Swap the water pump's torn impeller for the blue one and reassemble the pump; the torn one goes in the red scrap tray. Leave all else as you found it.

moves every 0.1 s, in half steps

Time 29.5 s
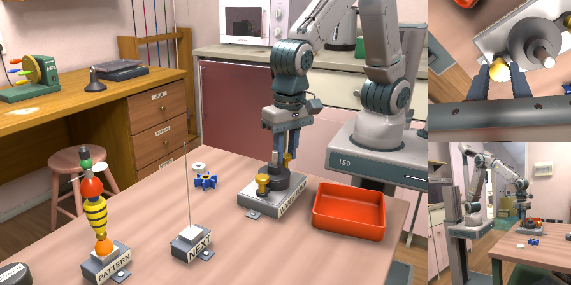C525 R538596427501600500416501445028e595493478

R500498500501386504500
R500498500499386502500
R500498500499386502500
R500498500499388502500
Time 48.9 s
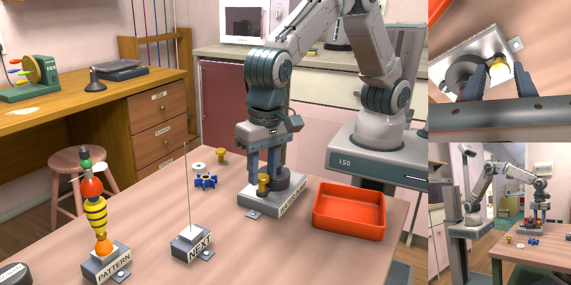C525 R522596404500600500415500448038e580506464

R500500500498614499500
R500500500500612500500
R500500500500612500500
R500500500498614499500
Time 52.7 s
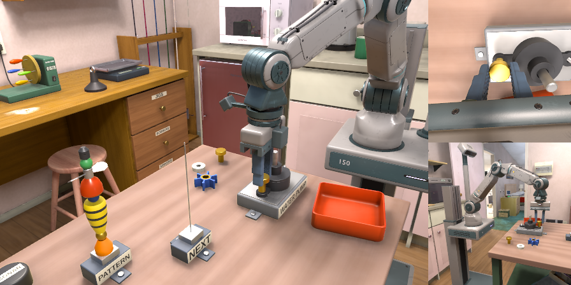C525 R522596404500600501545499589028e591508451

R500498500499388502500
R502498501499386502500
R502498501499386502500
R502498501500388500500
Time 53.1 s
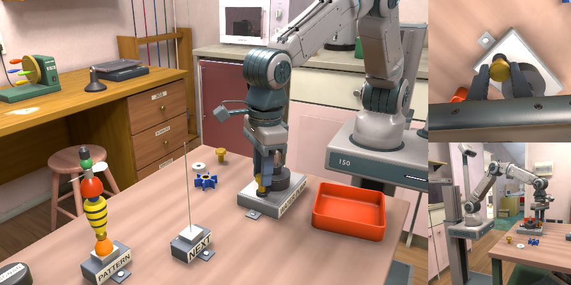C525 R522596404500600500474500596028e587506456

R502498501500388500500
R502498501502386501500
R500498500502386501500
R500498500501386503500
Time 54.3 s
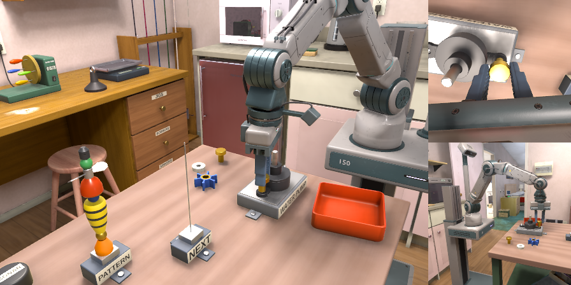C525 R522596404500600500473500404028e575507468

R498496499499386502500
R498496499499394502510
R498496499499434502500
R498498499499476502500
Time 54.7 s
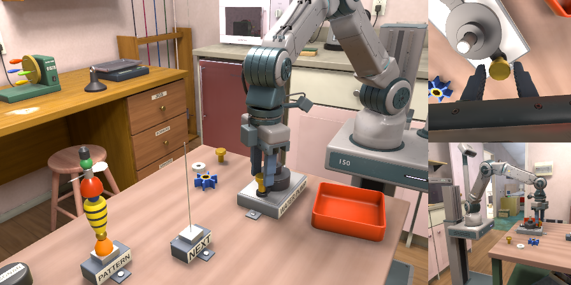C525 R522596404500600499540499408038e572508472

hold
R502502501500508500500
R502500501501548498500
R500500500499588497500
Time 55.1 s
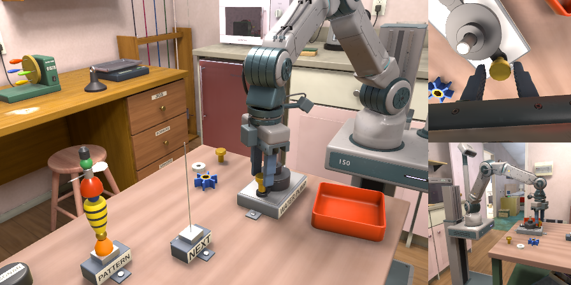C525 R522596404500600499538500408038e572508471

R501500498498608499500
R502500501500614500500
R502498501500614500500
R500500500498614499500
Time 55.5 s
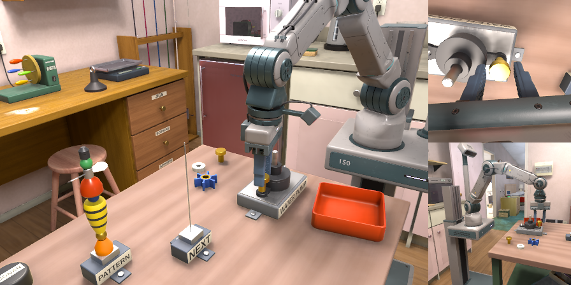C525 R522596404500600500461500408038e577506467

R499500502498614499500
R499500502498612499500
R500500500498612499500
R500500500499614497500
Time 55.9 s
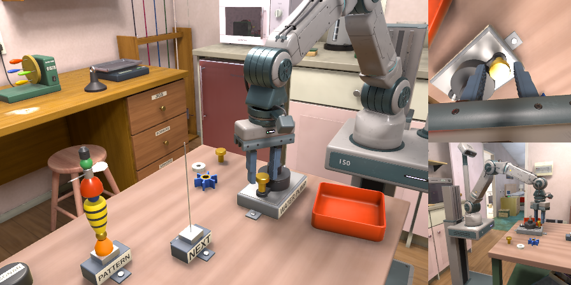C525 R522596404500600500406500467038e581506463

R500500500499614497500
R500500500500612500500
R500500500500612500500
R500500500498614499500
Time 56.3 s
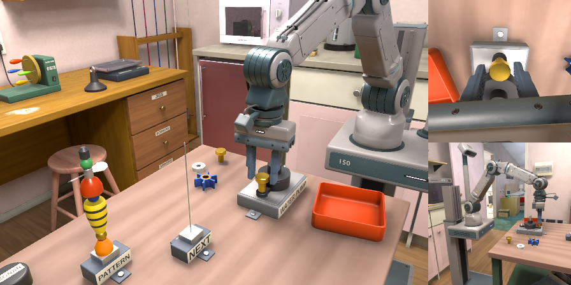C525 R522596404500600500418500557038e585506459

R500500500498614499500
R500500500499612497500
R501500498499612497500
R500500500498614499500
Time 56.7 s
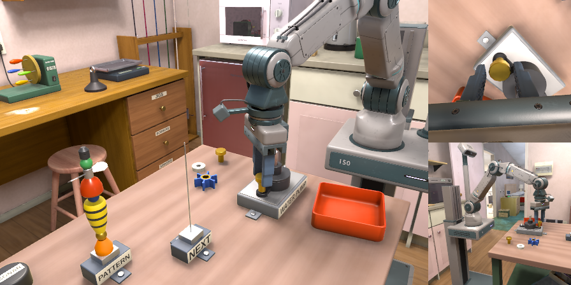C525 R522596404500600500487500599038e588506455

R502500501500614500500
R502500501501612498500
R500502500499612497500
R500500500498614499500
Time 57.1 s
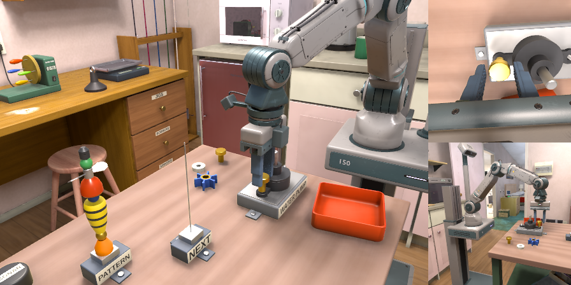C525 R522596404500600500565500576038e592507450

R500500500500614500500
R500500500500614500500
R500502500498612499500
R501500503498612499500e522514472
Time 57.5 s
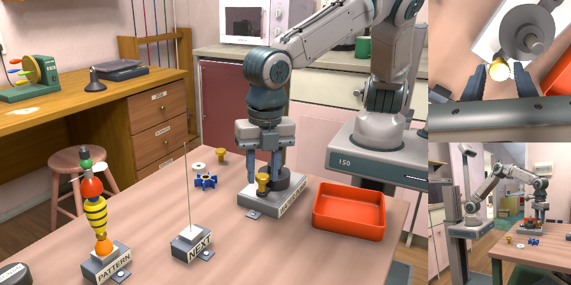C525 R522596404500600500599500513038e596509445

R500500500501614498500
R501502498501606498500
R500500500500566500500
R499498502500524500500
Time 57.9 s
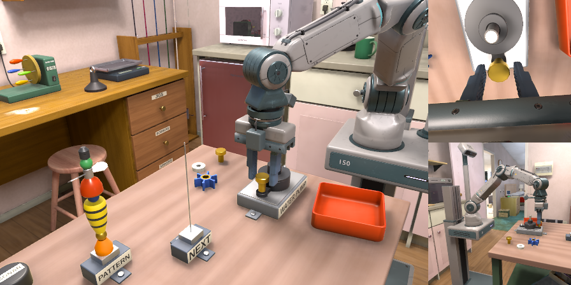C525 R522596404500600500578500438038e599512440

R499500502500504500500
R500502500500500500462
R500500500
hold
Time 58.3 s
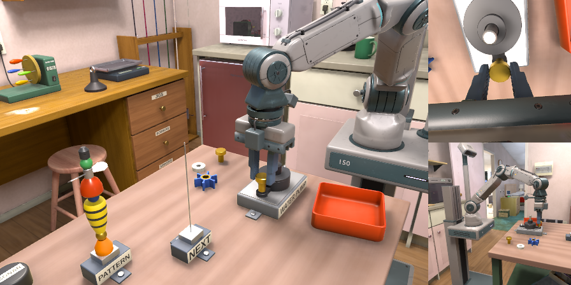C525 R522596404500600500577500436028e599513440

hold
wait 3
R500498500500454500500
R500498500500408500500
R500498500499388502500
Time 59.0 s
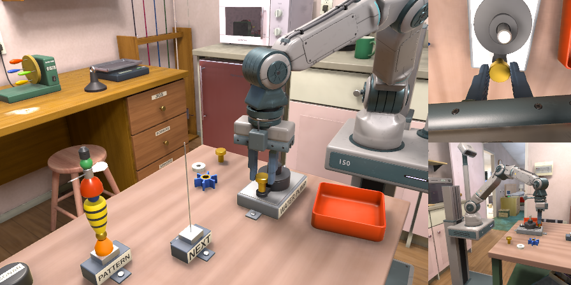C525 R522596404500600500594500465028e597511442

R501498498499386502500
R501498498499386502500
R501498498499386502500
R501496498499386502500
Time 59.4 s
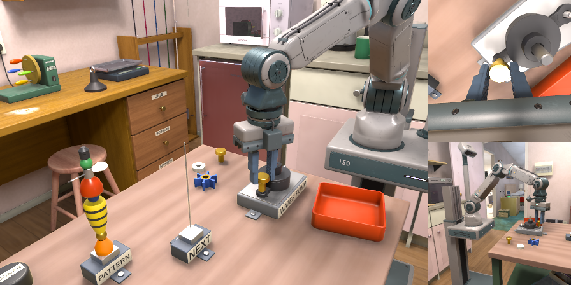C525 R522596404501600500593499536028e593509447

R501496498499386504500
R501496498499386504500
R501496498499388502500
R502496501499388502500
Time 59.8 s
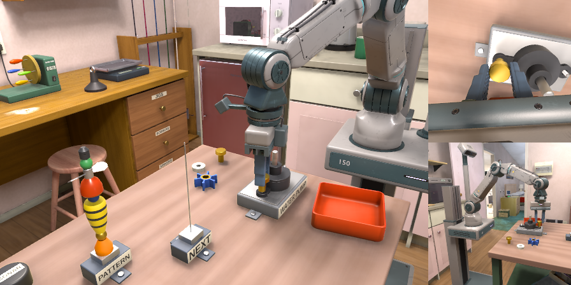C525 R522596404501600501526499597028e590507452

R502496501499386502500
R502496501499386502500
R502496501499386502500
R502496501500386500500
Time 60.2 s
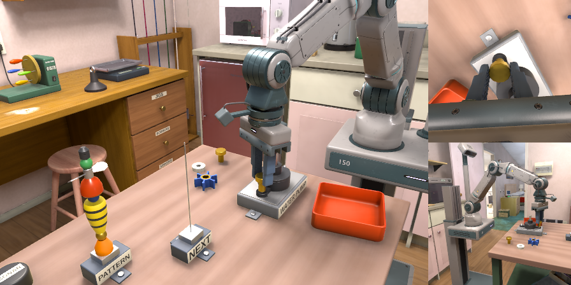C525 R522596404500600500445500584028e586506457

R502496501502388501500
R502496501501388503500
R500496500501386503500
R500496500501386503500
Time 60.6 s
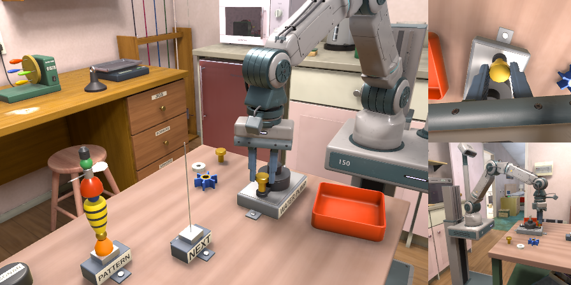C525 R522596404501600499401501516028e582506461

R499496502501388503500
R499496502501388503500
R499496502501386504500
R499496502501386504500
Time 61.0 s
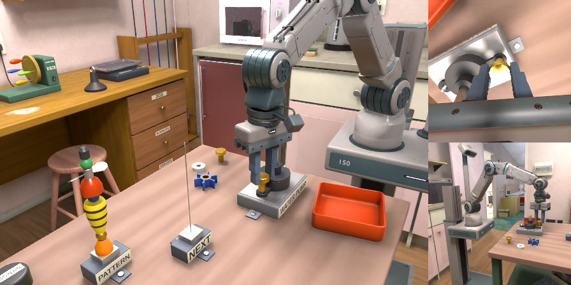C525 R522596404501600500422501437028e578506465

R499496502501386504500
R498496499501388504500
R498496499499388502500
R498496499499386502500
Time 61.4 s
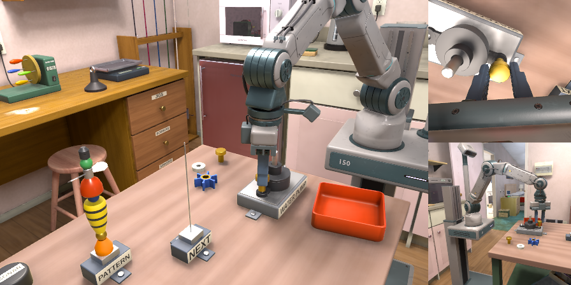C525 R522596404501600500494500400028e574507469

R498496499499394502510
R498496499499434502500
R498496499499476502500
hold
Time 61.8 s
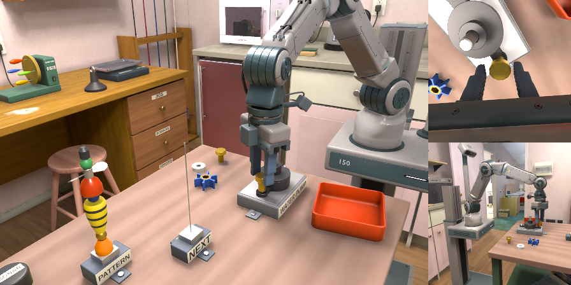C525 R522595404500600500543500410038e572508472

R500502500500508500500
R500500500500544500500
R502500501498584499500
R503500499498606499500
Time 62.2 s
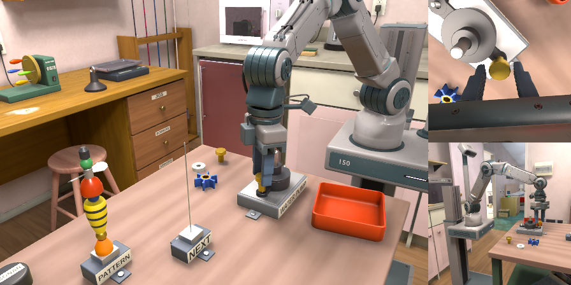C525 R522595404500600500523500403038e574507470

R500500500498610499500
R500498500498608499500
R502500501499608497500
R500500500499608497500
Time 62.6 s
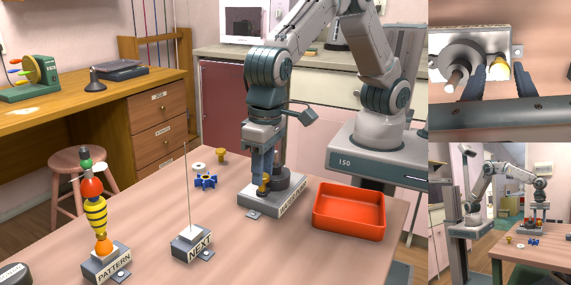C525 R522595404500600499438500421038e578506466

R498500499500608500500
R500500500500608500500
R502500501498608499500
R499500502498610499500
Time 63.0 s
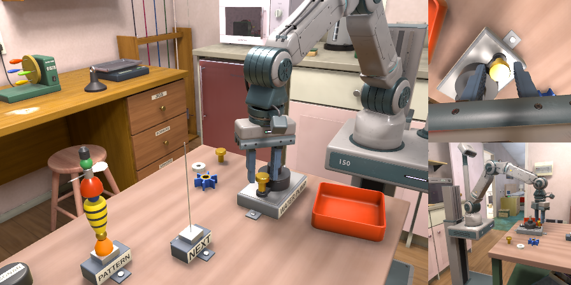C525 R522596404500600500401500489038e581506462

R500500500498610499500
R501500498499608497500
R502500501499608497500
R499500502498608499500
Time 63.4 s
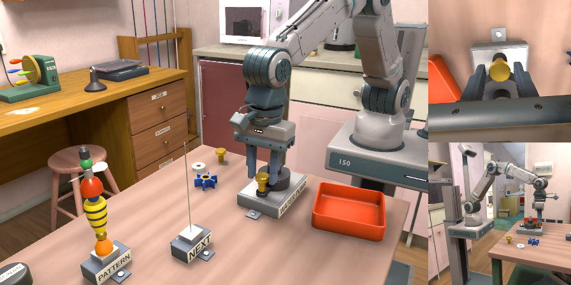C525 R522596404500600500424500564038e585506458

R500500500500608500500
R500498500501608498500
R500500500499608497500
R500500500498608499500
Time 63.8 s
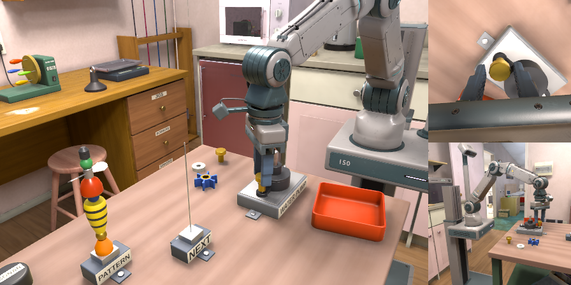C525 R522595404500600500493500600038e588506454

R502502501500608500500
R502502501500610500500
R500500500498610499500
R500498500498608499500
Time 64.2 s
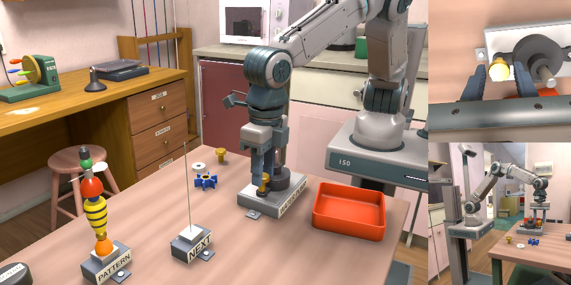C525 R522596404500600500559500581038e592507450

R500500500499608497500
R500502500499608497500
R500502500500608500500
R500500500500608500500
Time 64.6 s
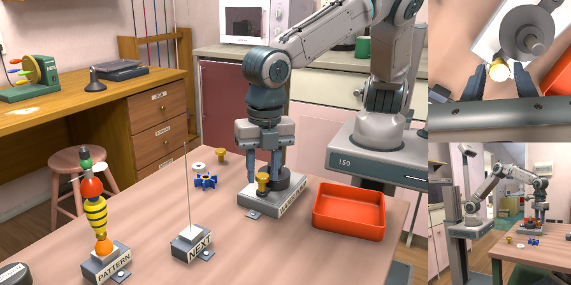C525 R522595404500600499599500514038e596509445

R500500500500602500500
R500500500500564500500
R500500500500524500500
hold
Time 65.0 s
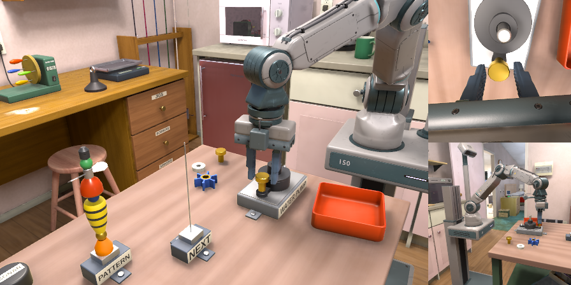C525 R522595404500600500590500457038e598511442

R499500502500500500462
hold
hold
hold
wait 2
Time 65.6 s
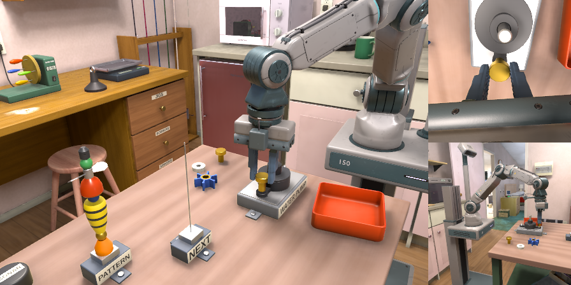C525 R522595404500600500590500456028e598511442

R502500501500454500500
R500498500500410500500
R500498500500392500500
R500498500502390501500
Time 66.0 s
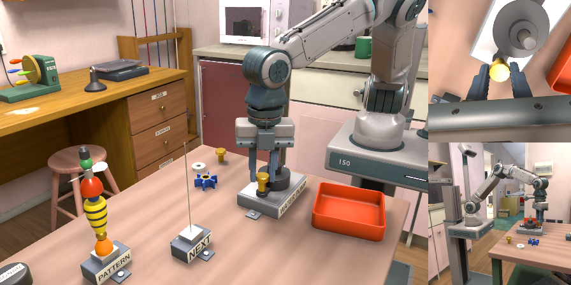C525 R522595404500600500600500507028e595509446

R500498500501392503500
R500498500499392502500
R500498500499392502500
R500498500499392502500
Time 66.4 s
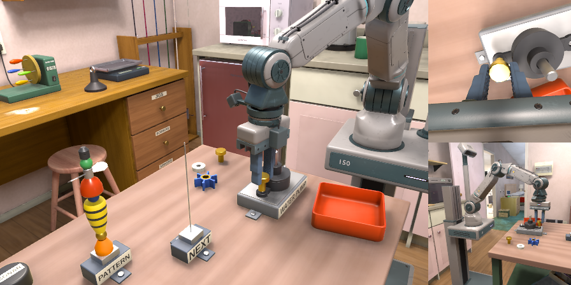C525 R522596404500600500565500576028e592508450

R500498500499390502500
R500498500499390502500
R500498500500392500500
R500498500500392500500
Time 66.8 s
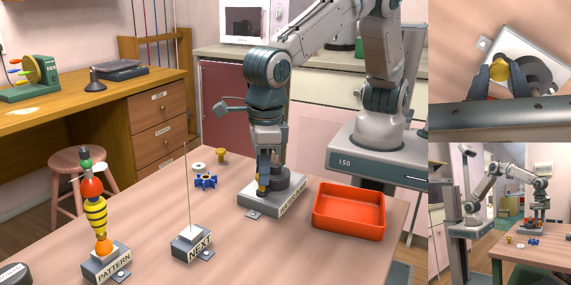C525 R522596404500600500500500600028e588506455

R500498500500392500500
R500496500501392503500
R500496500501392503500
R500496500501390503500
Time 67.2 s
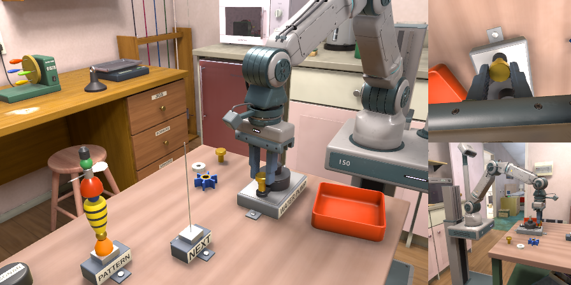C525 R522596404501600499422501562028e584506459

R500496500501390503500
R500496500501392503500
R500496500501392504500
R500496500501392504500
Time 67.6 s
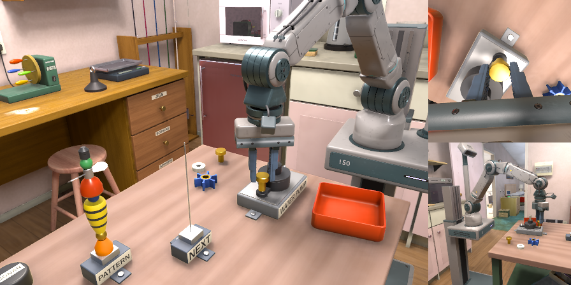C525 R522596404501600500400501497028e580506463

R500498500501392504500
R500500500502392501500
R499500502502392501500
R499500502502392501500
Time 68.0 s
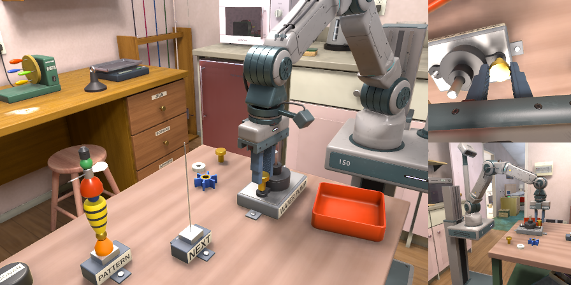C525 R522595404500600500440500420028e577506467

R500502500502390501500
R500500500502390501500
R500500500502392501500
R500498500500400500500
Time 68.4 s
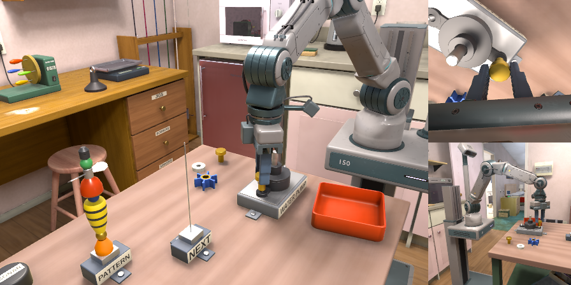C525 R522595404500600500516500401028e573508471

R500496500500436500500
R499494502500476500500
R500494500
hold
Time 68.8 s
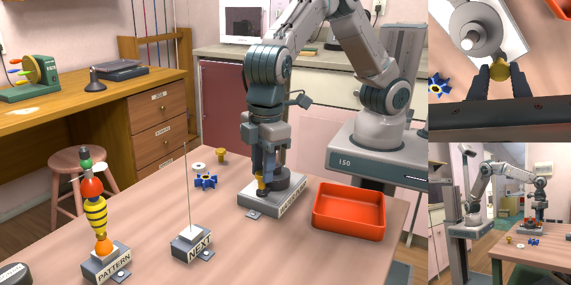C525 R522594404500600500544500410028e572508472

hold
hold
R501480498500504500500
R504464493500508500500
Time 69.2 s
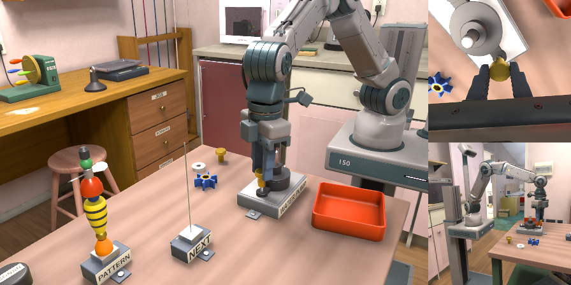C525 R522593404500600500542500409028e572508472

R512472470500516500500
R521498446500526500500
R525526422500530500500
R528544417500532500500
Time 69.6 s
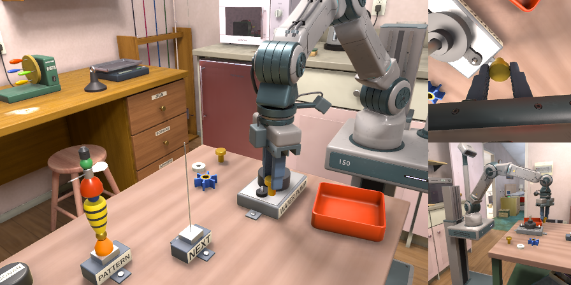C525 R526593391500600500524500403028e573511465

R524556430498532499500
R517560451497530501500
R506550477497522501500
R503534492500514500500
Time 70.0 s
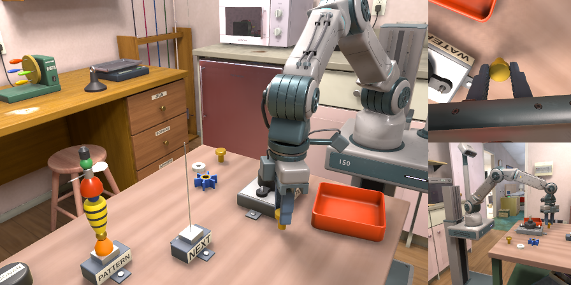C525 R529604382500600500505500400028e572517455

R500520500
R500512500
R500506500
hold
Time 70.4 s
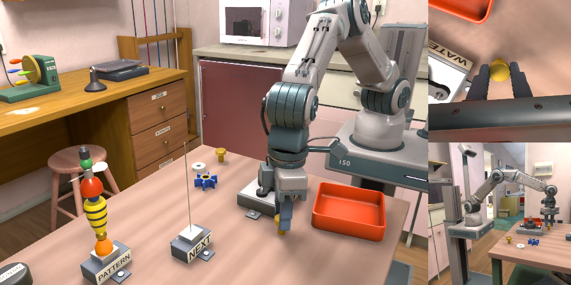C525 R529607382500600500504500400028e571519454

hold
R499500502500500500511
hold
hold
hold
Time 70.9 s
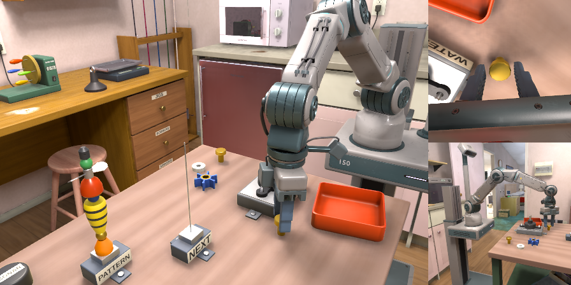C525 R529607382500600500504500400039e571519455

hold
hold
R502474501500506500500
R502446505500514500500
R502424526500522500500
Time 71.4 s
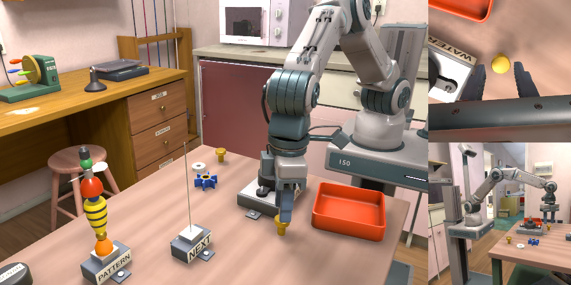C525 R529600383500600500497500400039e573517455

R502418549498526499506
R501420572500526500500
R501430589500526500500
R501446596500526500500
